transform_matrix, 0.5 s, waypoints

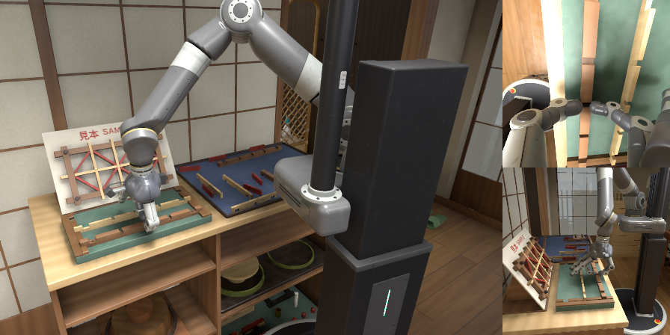R 294 507 845, 11 2 -99, 97 20 11, 10, tips 0 -18 158, 30 126 156, 0 16 160, -30 125 157. Base. Camera -650 575 1432, 84 -36 -41, -38 -93 3
matrix: -0.205 0.972 0.111 0.294 0.979 0.205 0.017 0.507 -0.006 0.112 -0.994 0.845; gripper: 0.010; thumb: 0.000 -0.018 0.158; index: 0.030 0.126 0.156; middle: 0.000 0.016 0.160; ring: -0.030 0.125 0.157
base: 0.000 0.000 0.000

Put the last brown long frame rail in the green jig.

matrix: -0.205 0.972 0.111 0.294 0.979 0.205 0.016 0.507 -0.007 0.112 -0.994 0.844; gripper: 0.022; thumb: 0.000 -0.024 0.158; index: 0.030 0.125 0.157; middle: 0.000 0.021 0.160
